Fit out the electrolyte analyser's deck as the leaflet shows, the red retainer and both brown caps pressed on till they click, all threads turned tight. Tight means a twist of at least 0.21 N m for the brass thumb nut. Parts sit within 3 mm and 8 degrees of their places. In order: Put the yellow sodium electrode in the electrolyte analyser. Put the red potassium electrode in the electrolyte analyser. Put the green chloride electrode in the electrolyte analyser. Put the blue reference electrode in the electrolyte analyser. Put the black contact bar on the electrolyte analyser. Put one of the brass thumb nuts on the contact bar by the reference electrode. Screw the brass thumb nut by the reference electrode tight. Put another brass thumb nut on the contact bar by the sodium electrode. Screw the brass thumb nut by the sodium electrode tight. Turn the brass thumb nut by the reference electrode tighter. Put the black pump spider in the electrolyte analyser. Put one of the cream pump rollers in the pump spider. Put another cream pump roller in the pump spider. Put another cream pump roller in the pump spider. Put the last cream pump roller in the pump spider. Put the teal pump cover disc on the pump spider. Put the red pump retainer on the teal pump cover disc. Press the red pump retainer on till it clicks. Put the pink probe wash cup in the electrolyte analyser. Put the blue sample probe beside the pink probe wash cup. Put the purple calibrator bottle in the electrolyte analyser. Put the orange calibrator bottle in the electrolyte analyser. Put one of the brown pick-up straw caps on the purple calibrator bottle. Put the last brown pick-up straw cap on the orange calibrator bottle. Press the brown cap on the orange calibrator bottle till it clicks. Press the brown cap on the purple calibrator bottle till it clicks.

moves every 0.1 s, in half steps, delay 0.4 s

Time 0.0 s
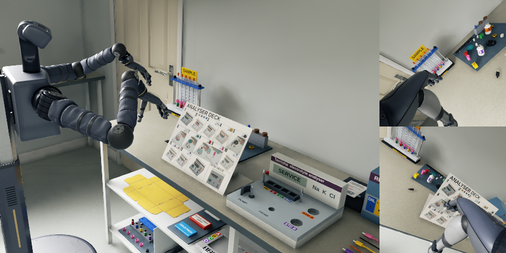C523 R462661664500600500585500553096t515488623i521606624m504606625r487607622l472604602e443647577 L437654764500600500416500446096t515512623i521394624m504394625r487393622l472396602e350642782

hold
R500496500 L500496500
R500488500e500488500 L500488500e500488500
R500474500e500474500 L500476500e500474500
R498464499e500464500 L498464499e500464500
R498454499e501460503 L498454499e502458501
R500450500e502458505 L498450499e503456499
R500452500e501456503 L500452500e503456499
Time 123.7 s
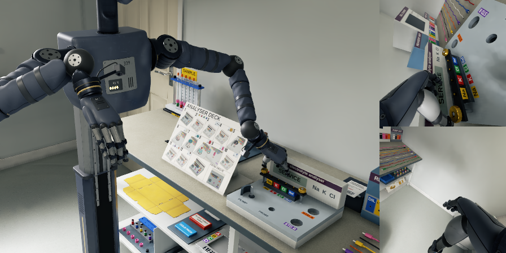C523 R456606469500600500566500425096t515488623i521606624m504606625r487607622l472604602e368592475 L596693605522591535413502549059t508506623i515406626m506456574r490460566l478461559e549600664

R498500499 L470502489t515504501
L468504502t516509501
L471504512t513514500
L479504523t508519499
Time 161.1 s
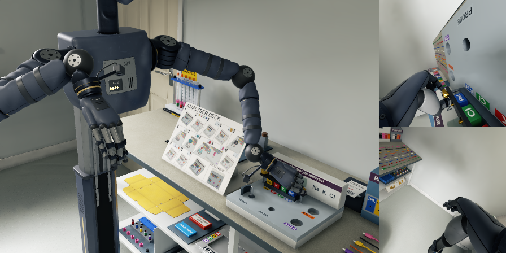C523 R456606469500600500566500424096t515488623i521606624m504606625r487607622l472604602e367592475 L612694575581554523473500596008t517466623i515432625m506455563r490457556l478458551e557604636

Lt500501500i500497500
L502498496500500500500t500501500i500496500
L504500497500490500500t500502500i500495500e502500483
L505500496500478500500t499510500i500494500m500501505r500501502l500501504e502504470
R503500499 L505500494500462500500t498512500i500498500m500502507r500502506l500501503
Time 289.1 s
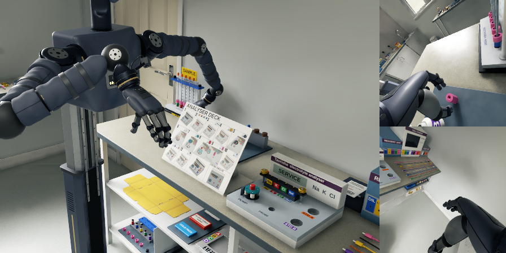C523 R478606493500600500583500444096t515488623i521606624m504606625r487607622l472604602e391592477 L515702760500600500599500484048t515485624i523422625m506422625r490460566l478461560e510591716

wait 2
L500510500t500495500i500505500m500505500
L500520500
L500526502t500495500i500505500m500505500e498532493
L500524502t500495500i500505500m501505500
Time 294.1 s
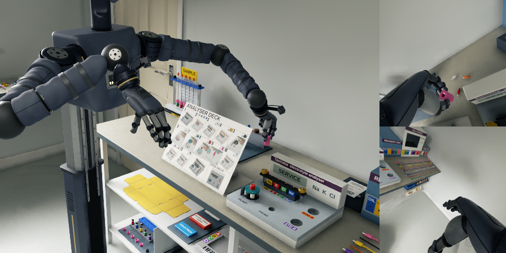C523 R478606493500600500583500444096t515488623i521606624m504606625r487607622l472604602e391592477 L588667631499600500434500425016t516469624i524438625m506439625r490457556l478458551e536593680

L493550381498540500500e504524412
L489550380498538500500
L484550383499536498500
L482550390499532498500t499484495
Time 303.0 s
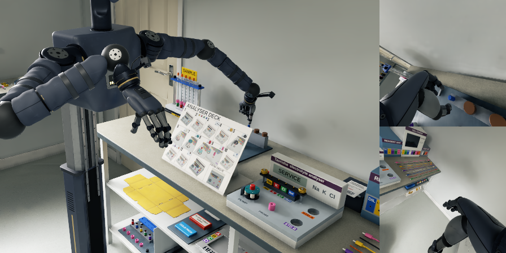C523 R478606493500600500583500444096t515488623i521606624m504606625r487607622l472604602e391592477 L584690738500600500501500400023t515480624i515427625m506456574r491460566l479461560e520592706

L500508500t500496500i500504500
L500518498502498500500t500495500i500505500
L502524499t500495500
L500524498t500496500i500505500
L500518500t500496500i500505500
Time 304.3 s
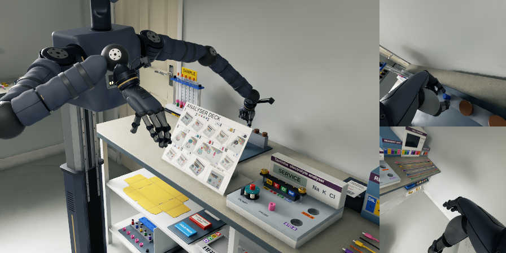C523 R478606493500600500583500444096t515488623i521606624m504606625r487607622l472604602e391592477 L584697738500600501502501400008t515470624i515438626m506456574r491460566l479461560e523598701

Lt501489496i502511495m500500497r500500497l500500498
Lt501485495i502514494l501500497
Li502513495m500500497
Lm500500497r499500497l501500497
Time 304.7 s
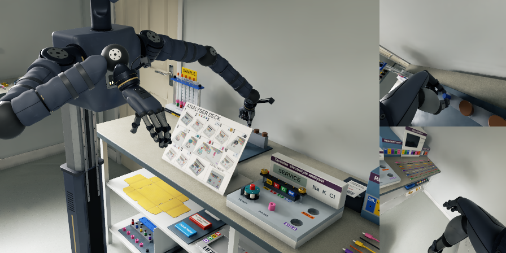C523 R478606493500600500583500444096t515488623i521606624m504606625r487607622l472604602e391592477 L584697738500600501502501400003t515468625i516442626m506456574r491460566l479461560e523598701

Lm500500497
Lm500500497r500500497l500500498
Lm500500497r500499497l500500498
hold
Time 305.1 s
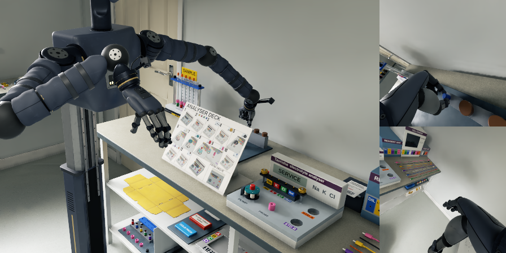C523 R478606493500600500583500444096t515488623i521606624m504606625r487607622l472604602e391592477 L584697738500600501502501400002t515467624i516443625m506456571r491460563l480461557e523598701

L500498500t502486496m500500497r500499497l500499498
L500486500
L500470500m500500497r500499498
L500448500m500499498l500499499
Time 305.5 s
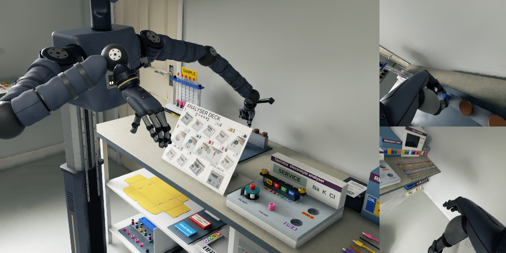C523 R478606493500600500583500444096t515488623i521606624m504606625r487607622l472604602e391592477 L584697738500600501502501400002t515466624i516443625m506456568r490460560l479461554e523598701

L498428500
L498402500m500499499r499499499l500499499
L498388491498502501500
L499400454498512501500
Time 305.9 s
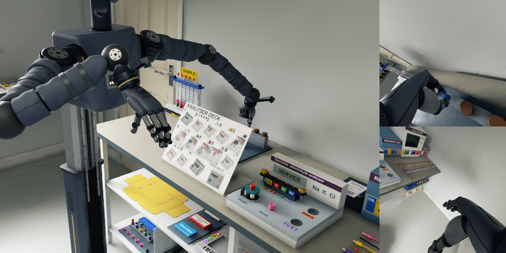C523 R478606493500600500583500444096t515488623i521606624m504606625r487607622l472604602e391592477 L584694738500600501502501400002t515466624i516443625m507456565r490459557l479460552e522596703

L500426411500522500500
L501452381500530500500
L502470370500536500500
L500480368500540500500
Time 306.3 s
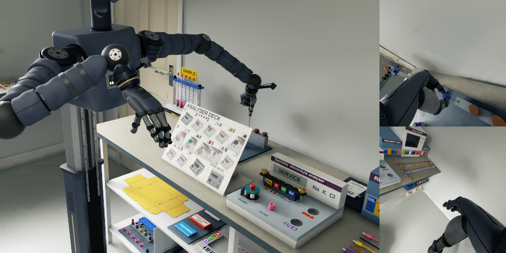C523 R478606493500600500583500444096t515488623i521606624m504606625r487607622l472604602e391592477 L584675737500600500501500400002t515466624i516443625m507455563r490458556l478459551e515585712

L500482370500542500500
L500480370500544500500
L499478372500546500500
L500478370498548500500
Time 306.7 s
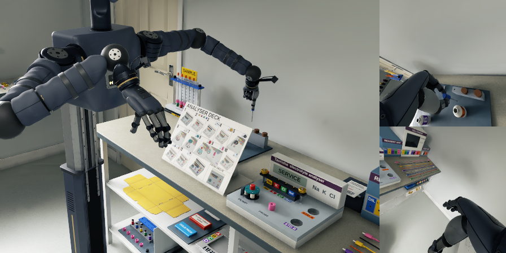C523 R478606493500600500583500444096t515488623i521606624m504606625r487607622l472604602e391592477 L584663719500600500484500401002t515466624i516443625m507455563r490458556l478459551e510581716

L500480370498548500500
L500480370500550500500e534502471
L499480372500550500500
L501476372498550500500
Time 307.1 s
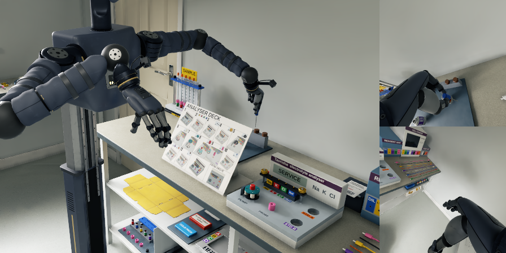C523 R478606493500600500583500444096t515488623i521606624m504606625r487607622l472604602e391592477 L584658687501600501451501413002t515466624i516443625m507455563r490458556l478459551e513582714

L499480372498550501500
L499478372498552500500
L499482372500552500500
L499500374500548500500e539506442
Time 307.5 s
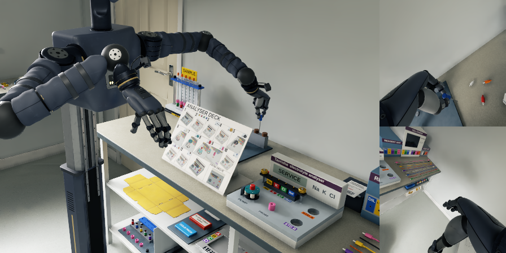C523 R478606493500600500583500444096t515488623i521606624m504606625r487607622l472604602e391592477 L584654660502600500423502436002t515466624i516443625m507455563r490458556l478459551e520583708

L501520374498546500500e539508436
L500536376498546500500e536514431
L500544378498546500500
L499548380498542500500
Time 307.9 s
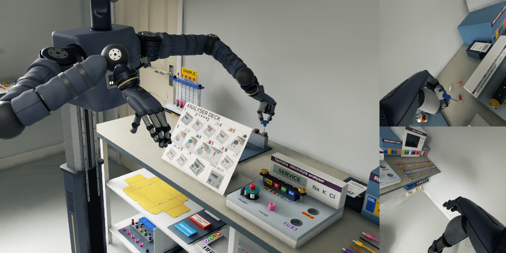C523 R478606493500600500583500444096t515488623i521606624m504606625r487607622l472604602e391592477 L584650632501600500405501470002t515466624i516443625m507455563r490458556l478459551e528585698

L499548380498540500500
L499548380498538500500e520528414
L501548381498536500500e515526409
L500550385498534500500e510526405
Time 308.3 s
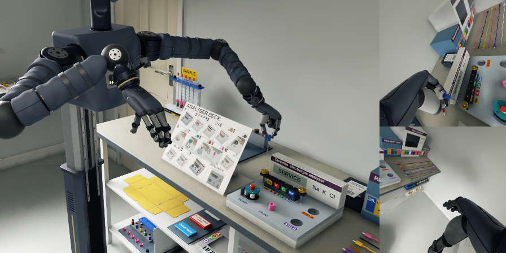C523 R478606493500600500583500444096t515488623i521606624m504606625r487607622l472604602e391592477 L584656606501600499400501504002t515466624i516443625m507455563r490458556l478459551e536588683

L499552397498528500500e502528410
L499552421498520500500
L501550447498512500500
L501540473500506500500
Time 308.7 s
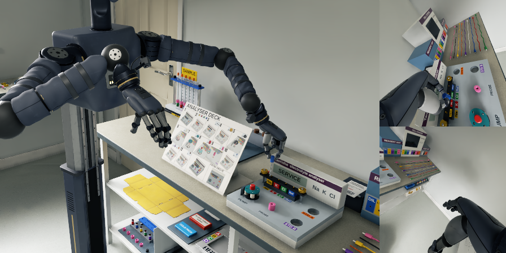C523 R478606493500600500583500443096t515488623i521606624m504606625r487607622l472604602e391592477 L584666580500600498405501532002t515466624i516443625m507455563r490458556l478459551e540594664

L500528492
L502514500
hold
hold
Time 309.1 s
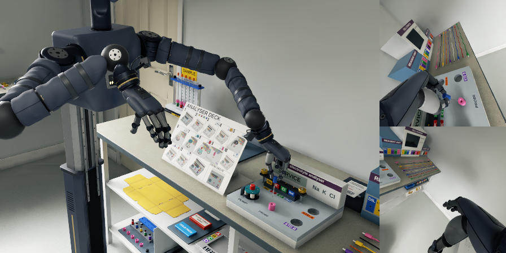C523 R478606492500600500583500444096t515488623i521606624m504606625r487607622l472604602e391592477 L584676562500600498412501547002t515466624i516443625m507455563r490458556l478459551e540600647

hold
L504502501501500502500
L508506502504500507500
L504518501
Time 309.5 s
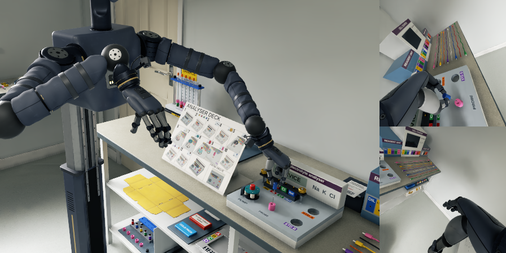C523 R478606493500600500583500444096t515488623i521606624m504606625r487607622l472604602e391592477 L584680561500600498412501548002t515466624i516443625m507455563r490458556l478459551e539602645

L500532502
L496542501
L498540501
L500528502
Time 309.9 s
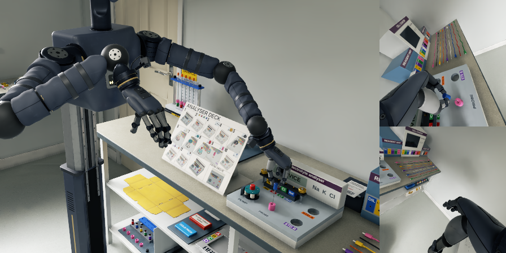C523 R478606493500600500583500444096t515488623i521606624m504606625r487607622l472604602e391592477 L585681561497600500412497548002t515466624i516443625m507455563r490458556l478459551e539602644

L500514500
hold
hold
hold
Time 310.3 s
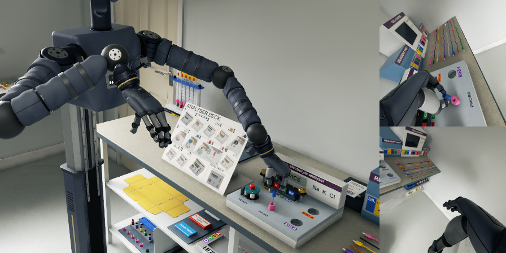C523 R478606493500600500583500444096t515488623i521606624m504606625r487607622l472604602e391592477 L585689561496600500412497548002t515466624i516443625m507455563r490458556l478459551e537606642

Lt501493498i501507498
L500498500t500499500i500501500
L500496500t500502500i500499500
Lt500503500i500498500
L500488502t500504500i499496500
L499476504t500506500i499492500m500500502r500501502l500501502e508482510
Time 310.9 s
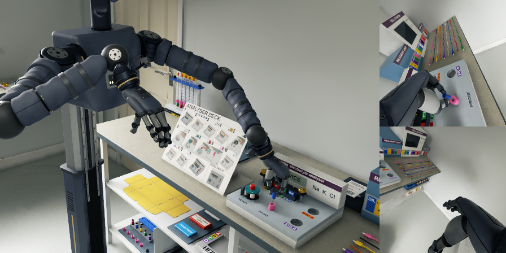C523 R478606493500600500583500444096t515488623i521606624m504606625r487607622l472604602e391592477 L585690561496600500412497548002t515466624i516443625m507455563r490458556l478459551e537607641

L495458511t500504500m500502507r501503503l501503503e513470522
L490446524m500501504r500501506l501501505
L483438549500498500500m500501506r500501504
L476438572500494500500m500500505r500500503l500500502
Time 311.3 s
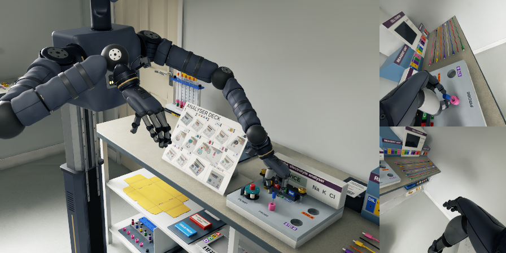C523 R478606493500600500583500444096t515488623i521606624m504606625r487607622l472604602e391592477 L585689561496600500412497548007t515469624i516440626m507455563r490458556l478459551e537607641

L469442589500492500500m499500505r500500502l500500502
L465446596500492500500r500500502e495460602
L465452598501492502500m500500502r500500502l500500502
L465454596501492502500r500500502
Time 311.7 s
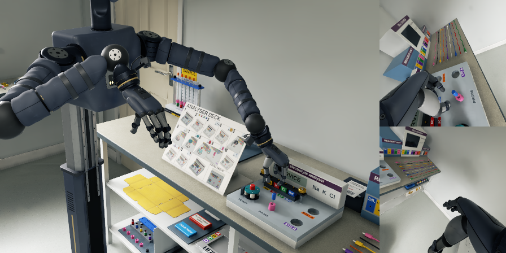C523 R478606492500600500583500444096t515488623i521606624m504606625r487607622l472604602e391592477 L583679566497600500412498547014t515473624i515433626m507456568r490460561l479460556e540600650

L465452596500492500500m500500501r500500502l501500502
L465452596500494500500
L469458589502494500500
L473466576501494502500
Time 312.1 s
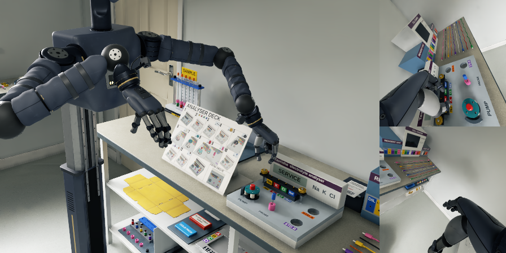C523 R478606493500600500583500444096t515488623i521606624m504606625r487607622l472604602e391592477 L576667586497600499409498542014t515473624i515433626m506456573r490460564l478461558e539592672

L480480555
L489492534
L496500516
L499500504
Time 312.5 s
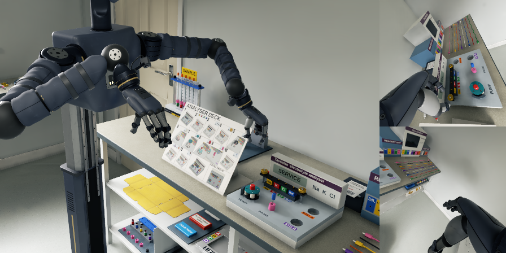C523 R478606493500600500583500444096t515488623i521606624m504606625r487607622l472604602e391592477 L570658603498600499407498538014t515473624i515433626m506456574r490460566l479461560e531587692

hold
L500500500
hold
Lt500504501i500494501m500500504
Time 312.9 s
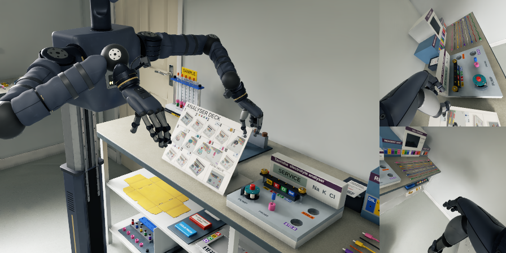C523 R478606493500600500583500444096t515488623i521606624m504606625r487607622l472604602e391592477 L566654614497600499407498536014t515473624i515433626m506456574r490460566l479461560e526585700

Lt500516502i501482502m499498520
Lt500529501i504471501m498477542
Lt500532498i508470498m499445545
Lt500524496i507480496m499446528
Lt500512497m502460508
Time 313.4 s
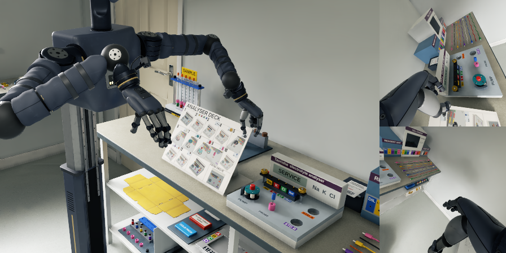C523 R478606493500600500583500444096t515488623i521606624m504606625r487607622l472604602e391592477 L566654614497600499407497536018t515476625i515429626m506457577r490460566l479461560e526585700

Lm502483500
Li501496499
hold
hold
